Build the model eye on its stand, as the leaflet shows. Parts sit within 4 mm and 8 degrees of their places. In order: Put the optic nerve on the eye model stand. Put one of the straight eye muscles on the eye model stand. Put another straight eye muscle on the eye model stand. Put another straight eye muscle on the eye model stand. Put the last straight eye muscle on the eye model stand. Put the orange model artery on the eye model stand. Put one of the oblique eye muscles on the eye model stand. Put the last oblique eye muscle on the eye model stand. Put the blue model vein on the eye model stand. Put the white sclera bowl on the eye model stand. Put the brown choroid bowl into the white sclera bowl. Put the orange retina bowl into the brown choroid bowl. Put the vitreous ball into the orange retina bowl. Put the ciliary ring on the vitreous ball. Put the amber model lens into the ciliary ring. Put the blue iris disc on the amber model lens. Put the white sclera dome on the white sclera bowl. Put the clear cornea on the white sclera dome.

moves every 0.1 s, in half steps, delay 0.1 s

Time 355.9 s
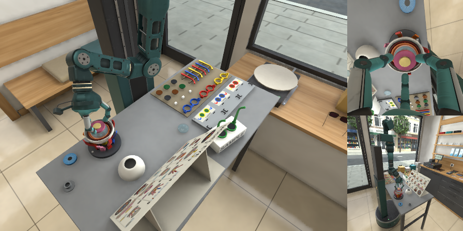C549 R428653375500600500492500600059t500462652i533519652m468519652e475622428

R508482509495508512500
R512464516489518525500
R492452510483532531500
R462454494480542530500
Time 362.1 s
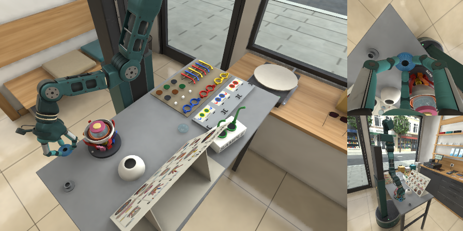C549 R400664357500600499533501594035t500476653i523513653m476514653e458616414

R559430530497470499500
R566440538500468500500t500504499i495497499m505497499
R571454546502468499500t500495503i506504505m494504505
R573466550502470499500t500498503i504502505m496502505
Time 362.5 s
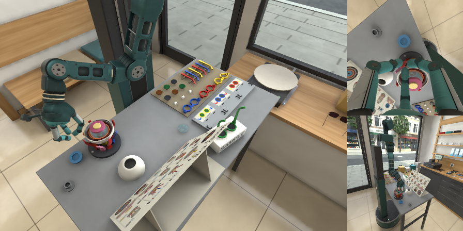C549 R413650363499600497511503599011t500486649i511507648m488507648e464619420

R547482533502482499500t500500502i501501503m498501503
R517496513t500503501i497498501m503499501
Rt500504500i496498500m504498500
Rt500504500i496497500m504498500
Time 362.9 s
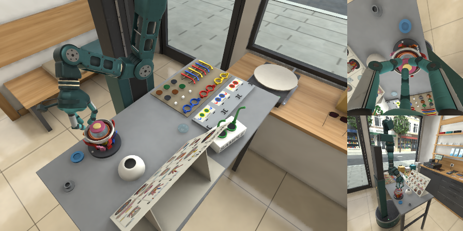C549 R421647369500600498500502600014t500485652i513508653m486508653e468621422

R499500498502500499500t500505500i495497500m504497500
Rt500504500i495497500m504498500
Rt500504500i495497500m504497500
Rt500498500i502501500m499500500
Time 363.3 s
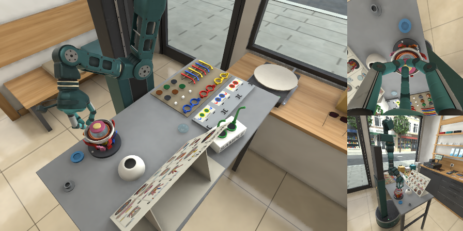C549 R421647369500600499500501600004t500490652i508505653m490506653e467620422

R500492500t500491500i508505500m494504500
R497482499t500486500i513508500m488507500
R487486494503490501500t500483500i516509500m485508500
R473502486505478501500t500483500i516509500m484509500
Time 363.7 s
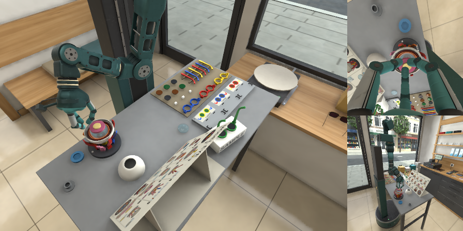C549 R420644369500600499497501600029t500477652i519511653m481511652e465620420

R454530476505462501500t500485500i514508500m486508500
R437556467506450503500
R431572466506444506500
R435576468501440506500
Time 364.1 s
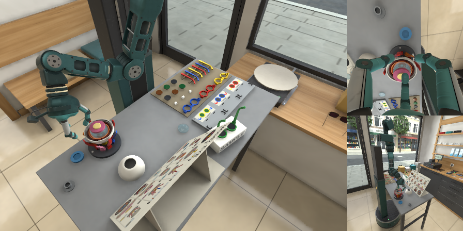C549 R408655363497600504464495593059t500462652i532519653m467519653e455615413

R445580477497440506500
R454582485492442507500
R481572491494450501500
R509556495497460495500
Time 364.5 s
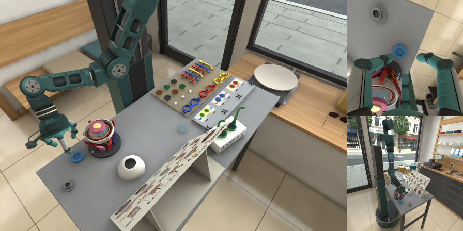C549 R398671358494600499430496571060t500462652i533519653m467519652e444608408

R524544498501474490500
R528536500504486491500
R521522500
hold
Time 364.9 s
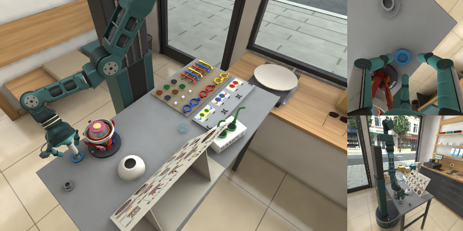C549 R403679358499600500421500561060t500462652i533519653m467519652e442606406

hold
hold
R499508503
R501514502
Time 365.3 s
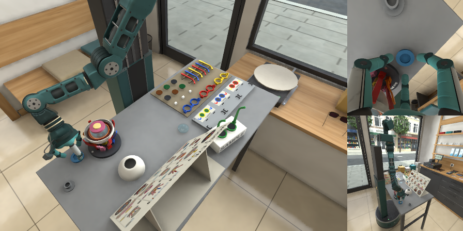C549 R403679358499600500421500561060t500462652i533519653m467519652e443606406

R500518500
R500518500
R500516500
R500514500
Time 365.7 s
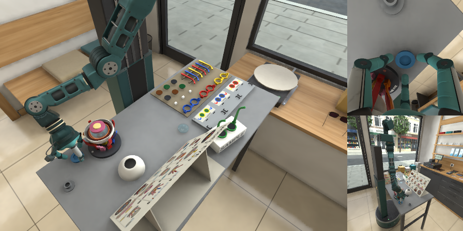C549 R403683358499600500421500561060t500462652i533519653m467519652e441605405

R500510500
R500506500
R500502500
hold
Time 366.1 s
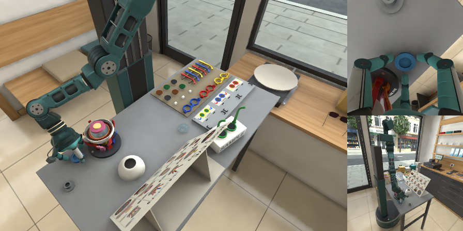C549 R403685358499600500421499561060t500462652i533519653m467519652e441604404

hold
Rt500505500i495497500m504497500
hold
Rt500505500i495497500m504497500
Rt500505500i495497500m504497500
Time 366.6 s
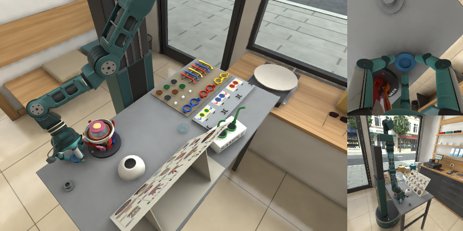C549 R403685358499600500421500561050t500467652i528516653m471517652e441604404

Rt500505500i495497500m504498500
Rt500505500i495497500m504497500
Rt500505500i495497500m504497500
Rt500505500i495497500m504497500
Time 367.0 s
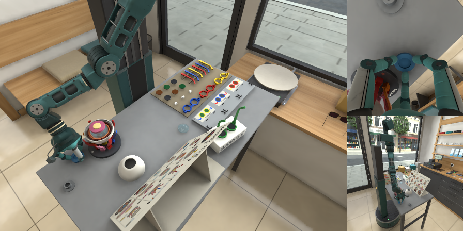C549 R403685358499600500421499561037t500474652i523513653m476514653e441604404

Rt500505500i494497499m505497500
Rt500502500i499499499m501500500
Rt500503499i494497498m505497498
Rt500506497i490494496m509495496
Rt500509496i487492494m512493494
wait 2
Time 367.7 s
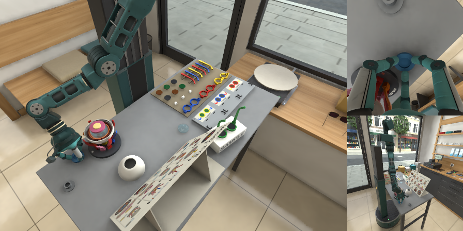C549 R403685358499600500421499561036t500475653i522513653m476514653e441604404

hold
R500492500
R497482499
R482474489498504501500
R472474479495512503500
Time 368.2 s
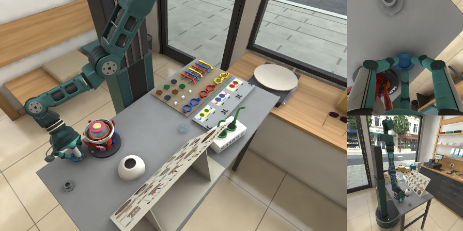C549 R401681357499600499422500563036t500475653i522513653m476514653e441604405

R476474463495528503500
R488476451499542503500
R503480445503548501500
R510482446503550501500
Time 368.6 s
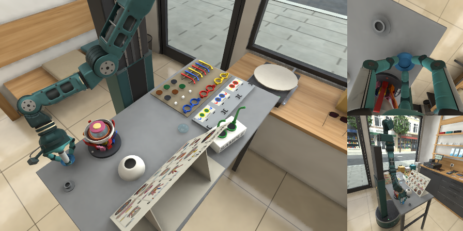C549 R399676348497600499441499581036t500475653i522513653m476514653e441603402

R515484447502550499500
R516482449499550498500
R516484449499550498500
R515488450499550498500
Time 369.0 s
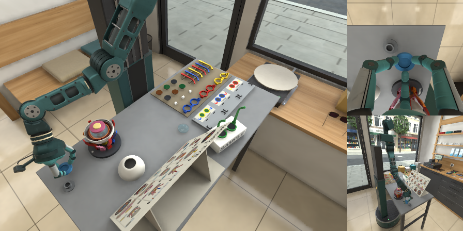C549 R402673337498600501475499597036t500475653i522513653m476514653e446604398

R515492454499546498500
R512498461497538499500
R508514474497524499500
R505526488499512498500
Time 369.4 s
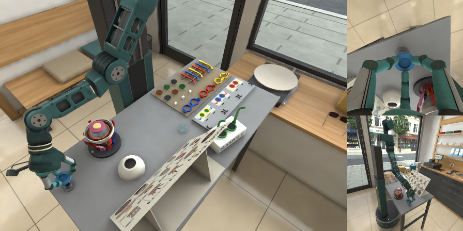C549 R405673328500600500502500600036t500475653i522513653m476514653e449604394

R502520499
R500506500500502500500
hold
hold
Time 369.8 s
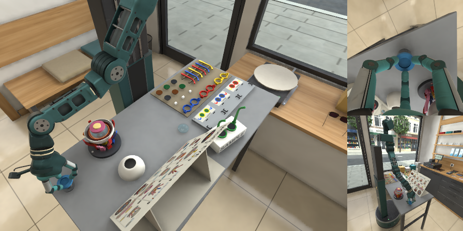C549 R405676328500600500505500600036t500475653i522513653m476514653e448603394

R501502502
R501506502
R501514502
R500518500
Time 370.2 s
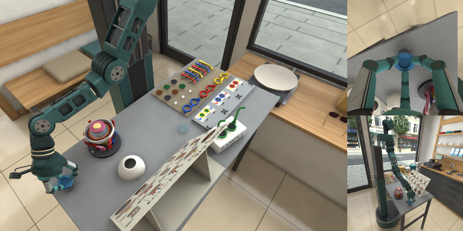C549 R405677328500600500505500600036t500475653i522513653m476514653e448603393

R500516500
R500512500
R500510500498500501500
R500506500
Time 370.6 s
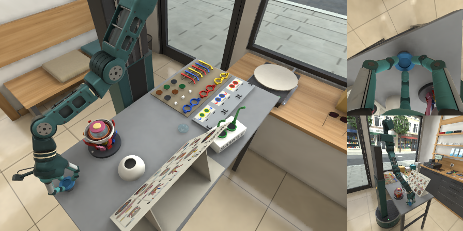C549 R405680328500600500505500600036t500475653i522513653m476514653e447602393

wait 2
Rm512493495
R500498500t500504498i493496496m507496497
Rt500495499i503501498m499501499
R500498500t500489500i509505500m492504500
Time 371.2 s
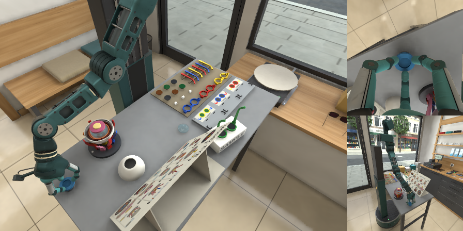C549 R405680328500600500505500600036t500475652i522513653m476514653e447602393

R500496500t500488500i511506500m491505500
R500494500
R500494500t500497500i504502500
R500492500
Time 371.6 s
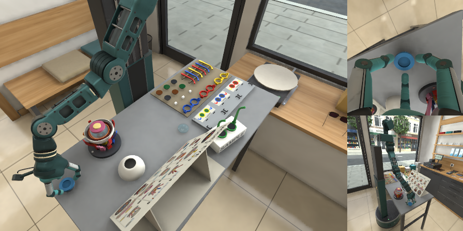C549 R405680328500600500505500600058t500463652i532518652m468518652e448602393

hold
hold
hold
R500488500t500494500i506503500m495503500
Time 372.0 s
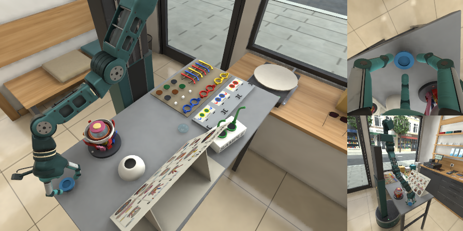C549 R405679328500600500505500600059t500462652i533519652m467519652e448603393

R500476500501498502500m494503500
R501470497506494515500t500495500
R502472496513488530500
R506480494517482545500
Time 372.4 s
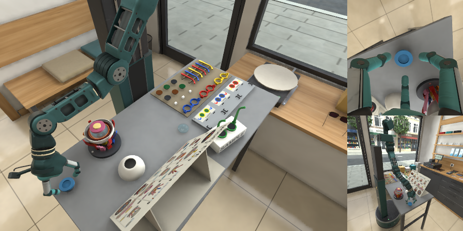C549 R404672328485599505499495600071t500456652i538522652m462522652e452605394

R506490494521478560500
R507496496522474566500
R505498497522472566500
R503498501522472566500
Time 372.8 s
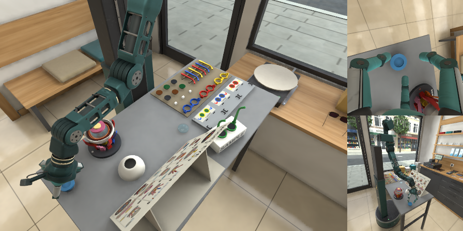C549 R404671327440579512487475596071t500456652i538522652m462522652e464611395

R504500502521472564500
R505502504517472557500
R505506504514476548500
R504516502511482531500
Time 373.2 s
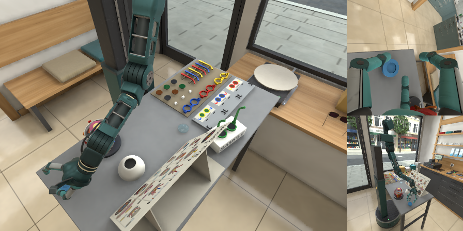C549 R404671327414551507483459590071t500456652i538522652m462522652e472614398

R504524502507490517500
R500518500502496508500
hold
hold
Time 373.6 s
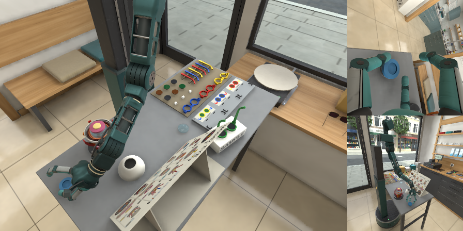C549 R405674327410544504482455588071t500456652i538522652m462522652e473614398

hold
hold
hold
R499500503
hold
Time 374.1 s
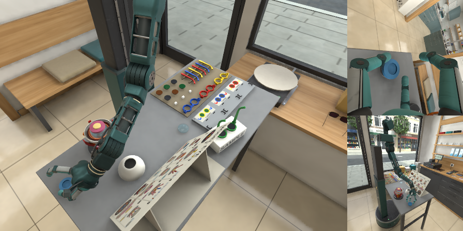C549 R405674327410544504482455588071t500456652i538522652m462522652e473614398

hold
R498500501
hold
hold
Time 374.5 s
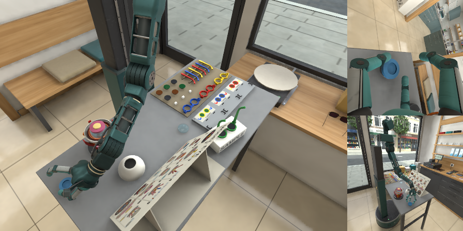C549 R404674328410544504482455588071t500456652i538522652m462522652e472614398

R502506499
R501514497
R499520498
R500520500
